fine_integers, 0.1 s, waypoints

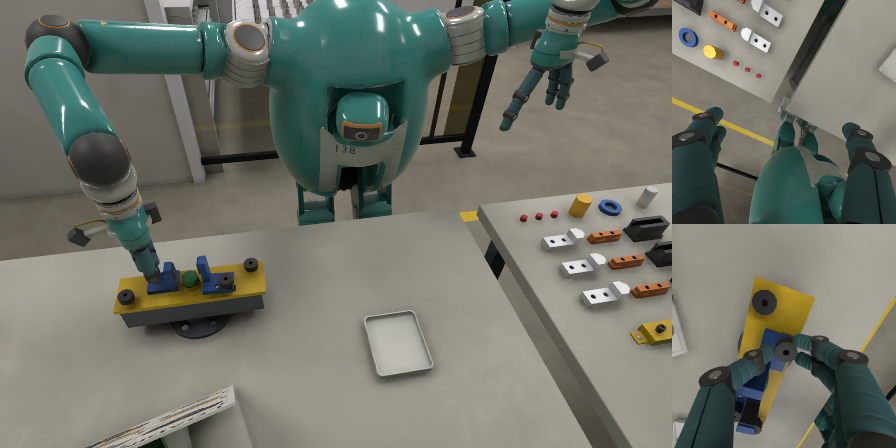R 399 -444 968, 0 0 -100, -94 -35 1, 20, tips 0 -19 146, 12 18 146, -12 19 146. L 300 270 1152, 1 0 -100, 42 -91 1, 126, tips 0 75 145, 12 -74 147, -12 -74 147. Base. Camera 918 -227 1548, -70 15 -70, 19 98 2
39881,-44363,96767,25773,-17882,-35,2029,0,-1873,14560,1152,1792,14625,-1151,1941,14630,30011,27016,115234,30633,6741,161,12610,0,7514,14544,1151,-7403,14656,-1152,-7404,14656,0,0,0

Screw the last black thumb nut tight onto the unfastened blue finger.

39874,-44362,96757,24235,-19927,-57,1973,0,-1732,14531,1151,1984,14617,-1152,2065,14608,30023,26967,115211,30634,6742,144,12610,0,7514,14545,1152,-7403,14656,-1151,-7404,14656,-5,0,0
